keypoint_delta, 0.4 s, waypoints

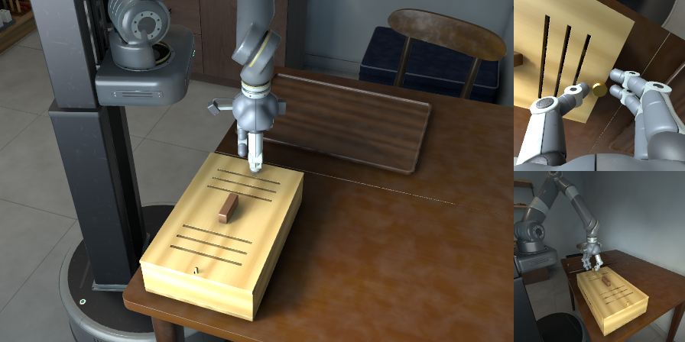R 3 816 1031, 0 100 2, 0 -2 100, 36, tips 0 -30 176, 30 26 178, 0 29 179, -30 114 166. Base. Camera 936, 0 64 77, 100 -1 0

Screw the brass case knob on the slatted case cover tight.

R500499500509499496491499504t500498500i500503500m500501500r500511491 B500500500
